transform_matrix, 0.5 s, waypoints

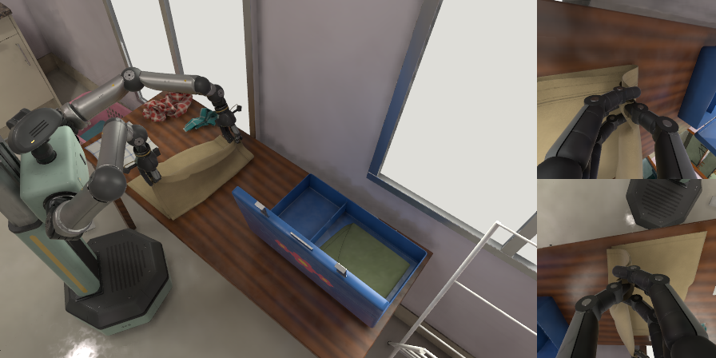R 379 -81 195, 3 -9 -100, -43 90 -9, 0, tips 0 -3 142, 23 -9 140, 0 15 147, -23 -5 143. L 758 94 102, 20 -43 -88, 37 -80 48, 2, tips 0 6 144, 23 9 140, 0 -15 147, -23 -1 145. Base. Camera 487 -1112 1452, 20 56 -80, 94 -34 0
right matrix: -0.904 -0.426 0.028 0.379 -0.427 0.900 -0.086 -0.081 0.011 -0.090 -0.996 0.195; gripper: 0.000; thumb: 0.000 -0.003 0.142; index: 0.023 -0.009 0.140; middle: 0.000 0.015 0.147; ring: -0.023 -0.005 0.143
left matrix: 0.907 0.369 0.203 0.758 0.421 -0.797 -0.432 0.094 0.002 0.477 -0.879 0.102; gripper: 0.002; thumb: 0.000 0.006 0.144; index: 0.023 0.009 0.140; middle: 0.000 -0.015 0.147; ring: -0.023 -0.001 0.145
base: 0.000 0.000 0.000

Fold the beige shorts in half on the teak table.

right matrix: -0.901 -0.434 0.025 0.372 -0.434 0.896 -0.093 -0.071 0.018 -0.095 -0.995 0.188; thumb: 0.000 0.017 0.129; middle: 0.000 -0.004 0.140; ring: -0.023 -0.012 0.139
left matrix: 0.903 0.374 0.210 0.755 0.429 -0.789 -0.439 0.098 0.001 0.487 -0.873 0.101; gripper: 0.000; thumb: 0.000 -0.019 0.128; index: 0.023 0.010 0.140; middle: 0.000 0.004 0.140; ring: -0.023 0.010 0.139
